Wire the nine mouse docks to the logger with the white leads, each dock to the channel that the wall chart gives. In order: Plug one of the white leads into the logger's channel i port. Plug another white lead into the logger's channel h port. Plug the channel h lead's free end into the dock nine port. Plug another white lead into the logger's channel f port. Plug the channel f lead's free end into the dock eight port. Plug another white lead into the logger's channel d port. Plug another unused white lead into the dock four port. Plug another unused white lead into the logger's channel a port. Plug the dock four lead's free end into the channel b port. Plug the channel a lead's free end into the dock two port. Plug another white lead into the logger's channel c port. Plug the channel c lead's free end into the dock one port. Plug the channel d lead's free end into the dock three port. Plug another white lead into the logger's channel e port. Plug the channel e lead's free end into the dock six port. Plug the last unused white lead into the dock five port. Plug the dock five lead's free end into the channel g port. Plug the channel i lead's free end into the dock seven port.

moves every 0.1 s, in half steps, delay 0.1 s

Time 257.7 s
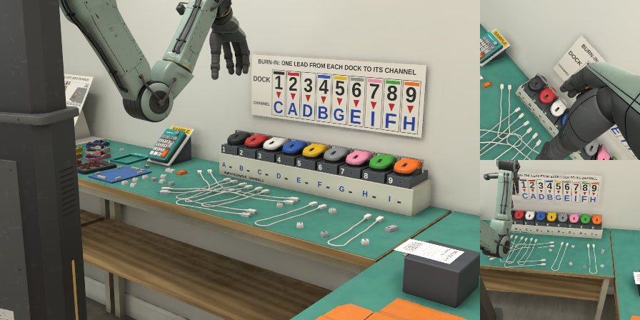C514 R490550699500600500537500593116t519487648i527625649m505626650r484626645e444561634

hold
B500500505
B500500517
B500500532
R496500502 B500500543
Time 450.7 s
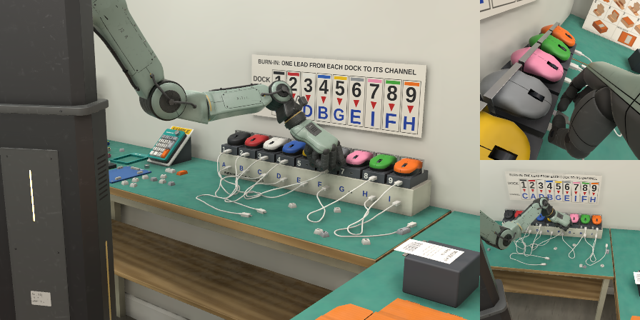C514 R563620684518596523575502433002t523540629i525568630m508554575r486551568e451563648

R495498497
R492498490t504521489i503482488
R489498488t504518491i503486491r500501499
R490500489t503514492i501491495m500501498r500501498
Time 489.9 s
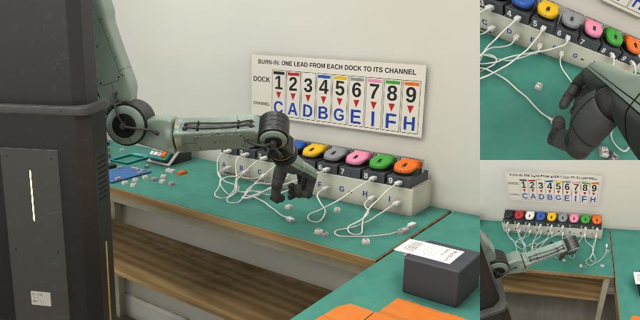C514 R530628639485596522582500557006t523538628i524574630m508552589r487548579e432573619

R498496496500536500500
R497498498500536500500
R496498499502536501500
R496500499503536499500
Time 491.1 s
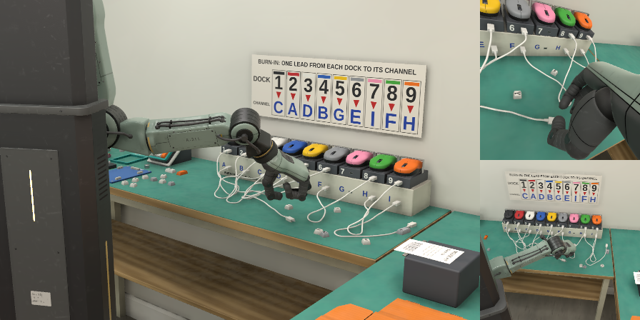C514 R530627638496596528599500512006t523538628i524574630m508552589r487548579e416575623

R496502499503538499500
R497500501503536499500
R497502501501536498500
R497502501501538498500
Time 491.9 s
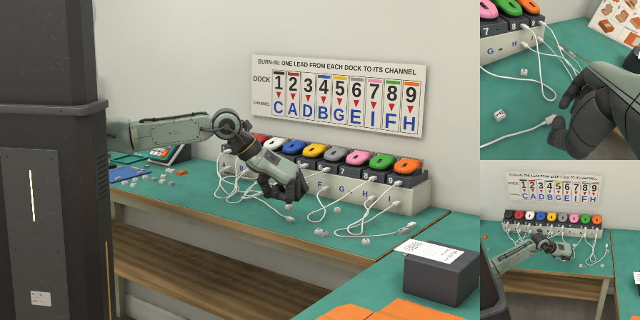C514 R529628638514595529590500457006t523538628i524574630m508552589r487548579e406576623

R496502502501538498500
R497502501501536498500
R497502501503536499500
R496504502503536499500
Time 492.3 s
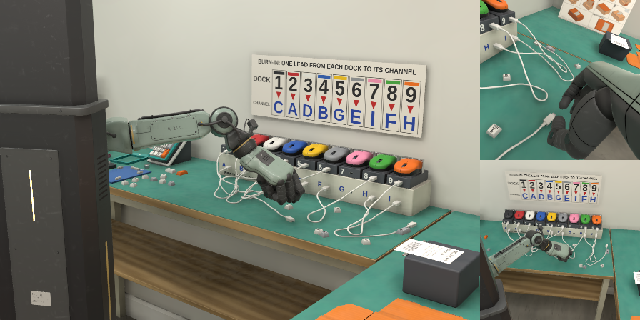C514 R529628638523594525574500433006t523538628i524574630m508552589r487548579e406576623

R496504502503536499500
R495506504503536499500
R493506503503538499500
R495504504501538498500
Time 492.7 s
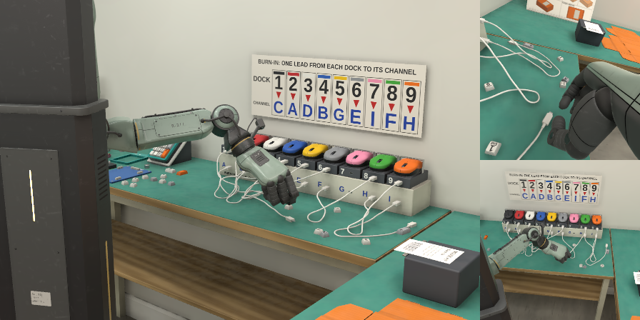C514 R528629638531593519549501413006t523538628i524574630m508552589r487548579e410576624

R495504504501536498500
R495506504503536499500
R495506504503536499500
R495506504501536498500
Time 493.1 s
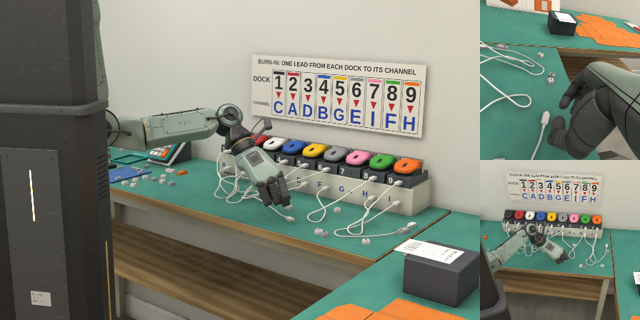C514 R527630639537592512527502404006t523538628i524574630m508552589r487548579e416575627

R495506504501536498500
R495506504501536498500
R495506504501536498500
R497504505501536498500
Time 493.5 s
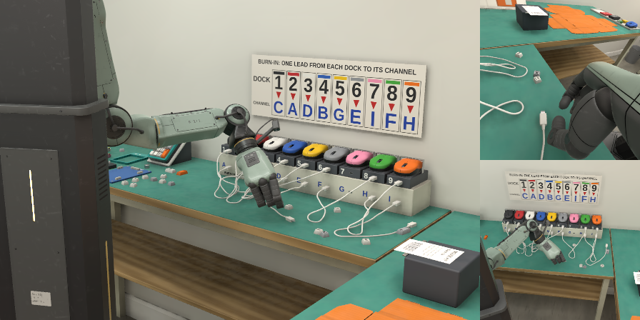C514 R526631639541591501496503400006t523538628i524574630m508552589r487548579e423574631

R498504503501536498500
R498504503501530498500
R498504503500522500500
R499502502500512500500
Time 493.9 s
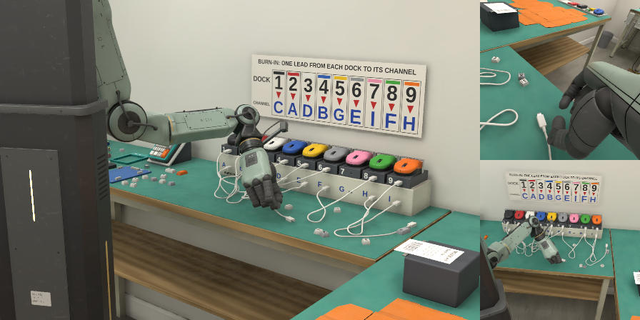C514 R525632639542590492475504403006t523538628i524574630m508552589r487548579e430573636

hold
hold
R503500507501490503500t500498500i500502500
R508500517501480506500t499494500i499505500
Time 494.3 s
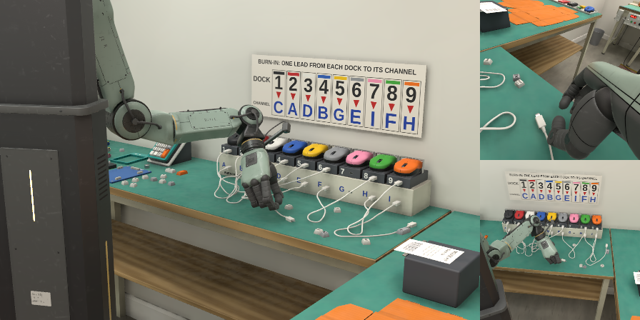C514 R525632639541591491472503404006t523538628i524574630m508552589r487548579e430572636

R511500524501474506500t499493501i499506500
R513500525499470504500t500495500
R513500528499466504500t500498500
R513500528499466504500i500501500
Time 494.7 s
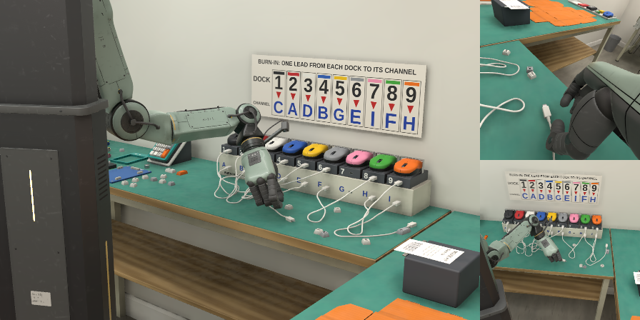C514 R528633646538593501496503400016t522532629i523581631m508552589r487548579e428573635

R515500529498466506500
R515500531498466506500
R514500530499466504500
R513500528499466504500
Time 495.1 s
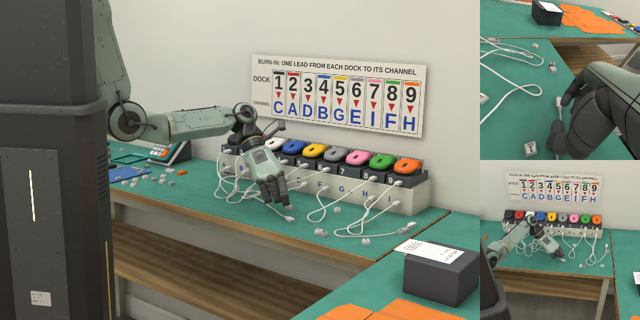C514 R531633652533594508519502402016t522532629i523581631m508552589r487548579e427573635

R515500529497466505500
R515500529497468505500
R514500530498468503500
R515500531498466503500
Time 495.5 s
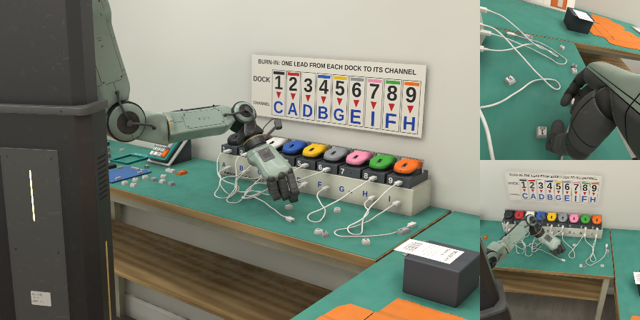C514 R534633659526596513543501410016t522532629i523581631m508552589r487548579e427573635

R514500530497466505500
R513498528497468505500
R513500525498472503500
R510500521499478502500
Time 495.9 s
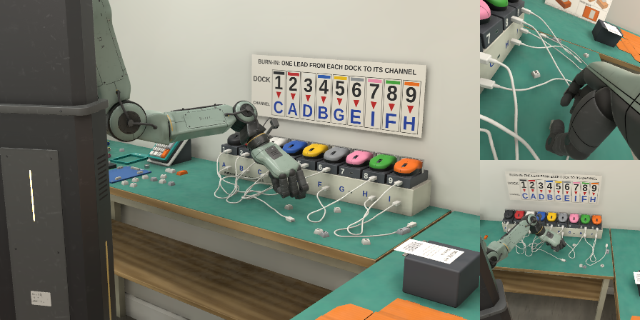C514 R537633666518597516566500425016t522532629i523581631m508552589r487548579e428573635

R507500512500486500500
hold
hold
R491520492500504500500
